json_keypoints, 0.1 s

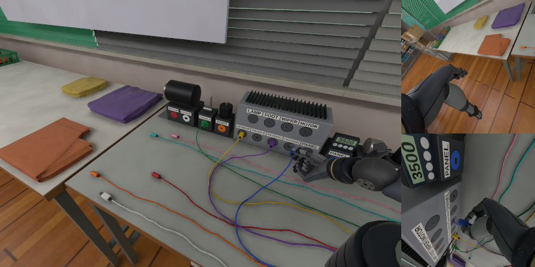R 363 -523 881, 100 6 -7, -6 -24 -97, 3, tips 16 34 125, 16 59 125, 7 44 65, -10 42 58, -22 41 52. L 389 478 1223, 0 0 -100, -100 0 0, 96, tips 15 12 123, 21 -106 124, 4 -106 125, -13 -107 122, -28 -104 102. Base. Head -28 38. Camera 126 -40 1307, 69 -37 -62, -47 -88 0
{"right": {"points": [243.8, -530.1, 889.5, 363.9, -520.2, 892.2, 362.7, -525.7, 869.7], "thumb": [16.2, 33.7, 124.5], "index": [15.7, 59.5, 125.5], "middle": [6.8, 44.2, 65.1], "ring": [-10.3, 41.9, 57.9], "little": [-21.6, 41.2, 52.4]}, "left": {"points": [388.6, 478.1, 1343.3, 330.7, 478.1, 1223.2, 446.7, 478.1, 1223.3], "thumb": [15.0, 12.0, 123.1], "index": [21.1, -105.7, 124.2], "middle": [4.0, -106.2, 125.3], "ring": [-12.6, -106.9, 121.5], "little": [-28.1, -104.4, 102.2]}, "base": [0.0, 0.0, 0.000], "head": [-0.489, 0.666]}

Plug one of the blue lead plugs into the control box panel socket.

{"right": {"points": [216.7, -542.9, 869.7, 337.0, -543.9, 875.3, 336.2, -546.1, 855.2], "thumb": [16.4, 39.6, 123.1], "index": [16.7, 52.9, 123.3], "middle": [6.6, 44.2, 64.6], "ring": [-10.4, 41.8, 57.8], "little": [-21.2, 41.1, 52.1]}, "left": {"points": [389.0, 478.0, 1343.2, 331.1, 478.0, 1223.1, 447.1, 478.1, 1223.2]}, "base": [0.2, 0.0, -0.001], "head": [-0.487, 0.666]}
